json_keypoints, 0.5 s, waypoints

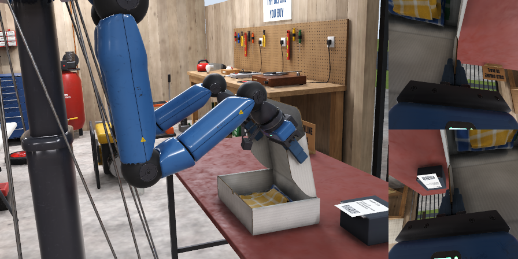R 522 -157 202, 62 5 -78, -9 100 -1, 7. L 514 111 201, 62 -1 -78, 4 100 2, 7. Base. Camera 3 -1105 527, 23 95 -22, 97 -25 -5
{"right": {"points": [447.9, -162.7, 295.7, 523.6, -170.5, 202.0, 521.2, -144.0, 201.6]}, "left": {"points": [439.2, 112.2, 294.9, 514.6, 124.3, 201.4, 513.6, 97.6, 201.0]}, "base": [0.0, 0.0, 0.000]}

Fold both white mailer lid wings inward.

{"right": {"points": [372.6, -154.5, 223.7, 478.2, -165.4, 166.8, 478.7, -145.4, 167.3]}, "left": {"points": [364.2, 99.4, 225.3, 468.8, 116.8, 168.2, 470.4, 96.9, 168.7]}}
